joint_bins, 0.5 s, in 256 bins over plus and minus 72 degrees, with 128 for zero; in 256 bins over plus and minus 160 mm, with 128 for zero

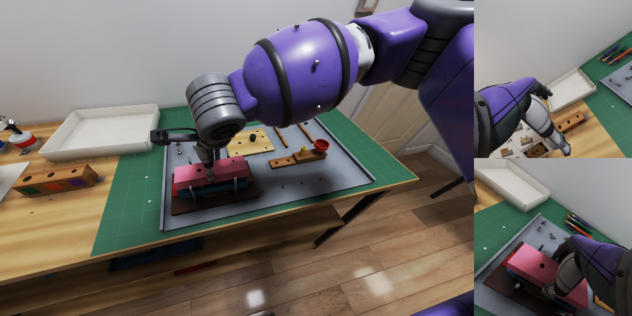R joints 134 29 -107 122 66 -75 100, 453 -15 90, -16 6 -99, 99 -1 -16, 50, tips 14 15 124, 20 80 125, 4 80 125, -12 81 121. L joints 142 75 -74 106 87 -93 30, 477 353 328, 0 0 -100, -100 0 0, 96, tips 15 12 123, 21 -106 124, 4 -106 125, -13 -107 122. Torso joints 386. Base. Head -14 48. Camera 177 -19 424, 65 -16 -74, -24 -97 0

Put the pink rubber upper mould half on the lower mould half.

127 128 128 128 129 129 127 95 129 128 128 128 128 128 128 128 128 128 128 128 128 128 128 128 128 128 128 255 128 128 128 128 128 128 128 128 128 128 128 128 128 128 128 128 128 128
